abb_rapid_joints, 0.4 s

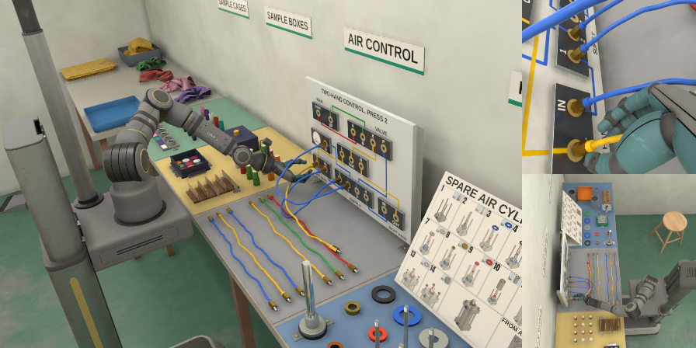R joints -59 72 -51 105 52 -16 144, 614 20 86, 99 7 -8, 0 -76 -65, 23, tips 12 22 104, 18 57 105, 3 57 106. Torso joints 582. Base. Camera -82 -1285 881, 33 81 -48, 89 -44 -12
MoveAbsJ [-59.3,72.1,-50.8,105.0,51.8,-15.6,144.4], vmax, fine, tool0;
g_MoveTo 22.6;
Set_thumb [12.4,21.8,104.2];
Set_index [17.7,57.0,105.2];
Set_middle [3.4,57.1,105.6];
Set_torso [581.6];
Set_base [0.0,0.0,0.0];

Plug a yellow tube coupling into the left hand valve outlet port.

MoveAbsJ [-60.9,68.2,-52.3,107.9,49.7,-11.1,141.8], vmax, fine, tool0;
g_MoveTo 22.4;
Set_index [17.6,56.7,105.2];
Set_middle [3.4,56.1,104.6];
